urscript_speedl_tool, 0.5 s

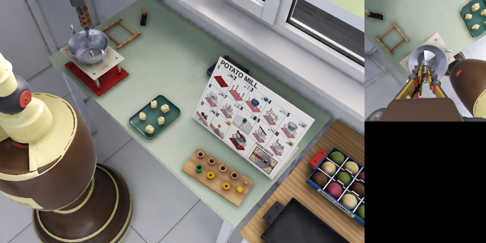R -391 976 1079, 0 100 0, 20 0 -98, 11. Base. Camera 1254, 0 85 53, 100 0 0

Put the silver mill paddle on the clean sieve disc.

speedl(in_tool([-0.023, 0.012, 0.081, 0.00, 0.00, 0.00]), a=5)
rq_move(243)
set_base([0.000, 0.000, 0.000])
